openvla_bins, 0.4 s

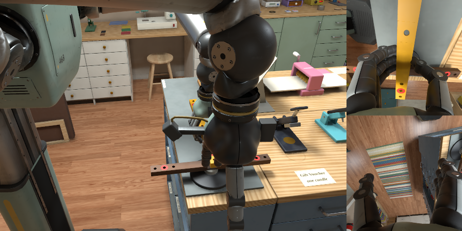R 84 120 440, 2 85 53, -2 -53 85, 126, tips 0 -75 145, 23 74 147, 0 74 147, -23 74 147. L 112 65 940, 2 84 55, 99 -8 9, 23, tips 0 20 144, 23 -21 146, 0 -21 147, -23 -21 146. Base. Camera 1544, -2 -84 -54

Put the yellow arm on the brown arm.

128 128 128 128 128 128 255 128 128 128 128 128 128 128 128 128 128 128 128 152 161 63 129 127 126 18 128 128 128 128 128 128 128 128 128 128 128 128 128 128 128
